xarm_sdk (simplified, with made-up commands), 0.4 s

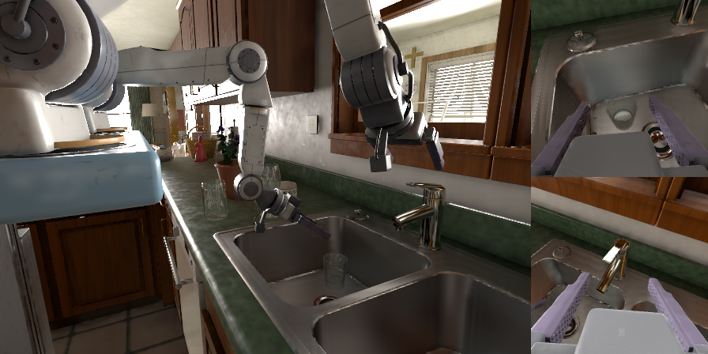R 828 -159 411, 77 31 -56, 37 -93 0, 80. L 794 98 187, 80 -13 -58, -16 -99 0, 80. Camera 344 -543 503, 40 89 -21, 91 -42 -2
right.set_servo_cartesian([827.7, -159.2, 411.4, 179.8, -56.0, 21.8])
right.set_gripper_position(845)
left.set_servo_cartesian([794.3, 97.6, 186.7, 179.8, -54.5, -9.2])
left.set_gripper_position(848)

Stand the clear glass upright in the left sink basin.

right.set_servo_cartesian([827.5, -159.1, 411.5, 179.9, -55.8, 21.7])
left.set_servo_cartesian([782.8, 99.9, 262.0, 179.7, -54.5, -9.2])
